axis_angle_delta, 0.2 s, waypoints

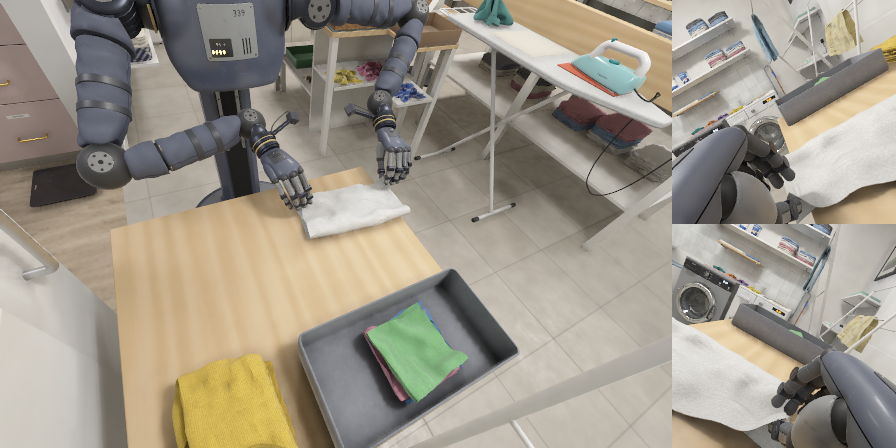R 455 58 835, 49 25 -83, 85 5 52, 9, tips 15 37 123, 21 61 126, 3 61 126, -14 65 123, -29 65 110. L 457 295 834, 50 -23 -83, -85 6 -52, 17, tips 15 -32 124, 21 -64 126, 4 -65 126, -13 -64 123, -29 -68 110. Base. Camera 927 -160 1389, -52 36 -77, 44 89 12

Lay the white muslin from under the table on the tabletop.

right position: -0.3 -0.1 -0.1; gripper: 3.3; thumb: 0.0 -1.4 0.1; index: -0.1 1.0 -0.1; middle: 0.1 0.9 -0.1; ring: 0.1 0.5 -0.1; little: 0.1 0.6 -0.1
left position: -0.4 0.1 0.0; gripper: 4.3; thumb: 0.0 1.4 0.0; index: 0.0 -1.1 -0.1; middle: 0.0 -1.0 -0.1; ring: 0.1 -1.0 -0.1; little: 0.1 -0.8 -0.1
base: 0.0 0.0 0.0
